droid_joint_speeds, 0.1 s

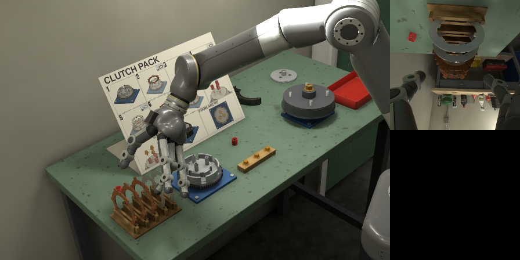R joints -15 25 -8 94 39 60 161, 679 266 130, 23 64 -73, -94 35 1, 121, tips 0 -73 176, 30 125 157, 0 71 178, -30 125 157. Torso joints 623. Base. Camera 55 1055 897, 42 -72 -55, -88 -46 -7

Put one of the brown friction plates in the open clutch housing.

[0.04, 0.11, 0.06, 0.15, 0.24, -0.20, -0.22, 0.20, 0.000, 0.000, 0.000, 0.000, 0.000, 0.000, 0.000, 0.000, 0.000, 0.000, 0.000, 0.000, 0.000, 0.000, 0.000, 0.00]
